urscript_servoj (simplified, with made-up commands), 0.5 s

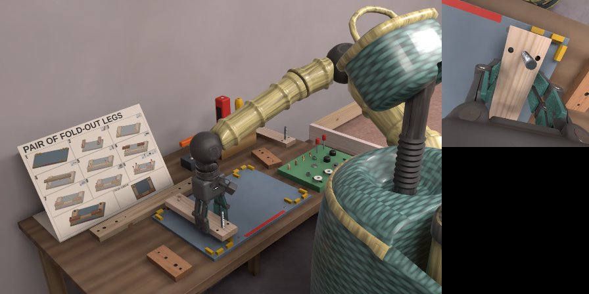R joints 111 16 73 113 105 72 -100, 570 125 55, 0 0 -100, -20 98 0, 57. Torso joints 503. Camera -418 644 862, 77 -44 -46, -52 -85 -5
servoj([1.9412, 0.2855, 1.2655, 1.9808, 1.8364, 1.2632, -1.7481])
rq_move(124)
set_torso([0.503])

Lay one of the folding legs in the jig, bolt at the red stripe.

servoj([1.9396, 0.2463, 1.2716, 1.9648, 1.8368, 1.2593, -1.7249])
rq_move(164)
